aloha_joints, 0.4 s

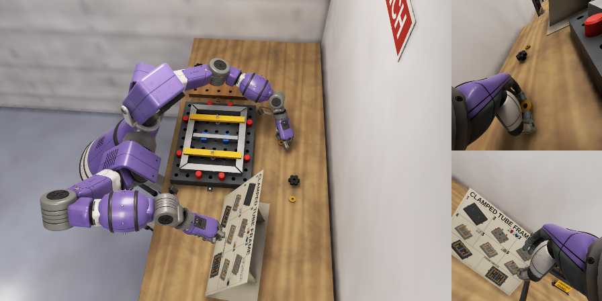R joints 68 134 -30 130 117 -47 16, 350 -379 326, 0 0 -100, 100 0 0, 40, tips 15 19 124, 24 75 126, 7 75 126, -10 41 66. L joints 98 45 -87 63 114 -48 -57, 605 233 1, 0 1 -100, -50 87 1, 12, tips 17 -28 106, 18 -65 107, 6 -43 69, -10 -40 61. Torso joints 405. Base. Camera 486 -875 1529, -7 56 -82, 100 9 -2
[1.709, 0.782, -1.523, 1.102, 1.986, -0.844, -0.998, 0.12, 0.017, -0.028, 0.106, 0.018, -0.065, 0.107, 0.006, -0.043, 0.069, -0.010, -0.040, 0.061, 1.186, 2.332, -0.521, 2.261, 2.040, -0.820, 0.273, 0.42, 0.015, 0.019, 0.124, 0.024, 0.075, 0.126, 0.007, 0.075, 0.126, -0.010, 0.041, 0.066, 0.405, 0.000, 0.000, 0.000]

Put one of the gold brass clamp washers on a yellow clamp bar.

[1.744, 0.825, -1.523, 1.175, 1.962, -0.862, -0.942, 0.00, 0.017, -0.030, 0.105, 0.019, -0.060, 0.106, 0.006, -0.044, 0.065, -0.010, -0.041, 0.058, 1.187, 2.333, -0.522, 2.262, 2.040, -0.820, 0.273, 0.42, 0.015, 0.019, 0.124, 0.024, 0.075, 0.126, 0.007, 0.075, 0.125, -0.010, 0.041, 0.065, 0.405, 0.000, 0.000, 0.000]
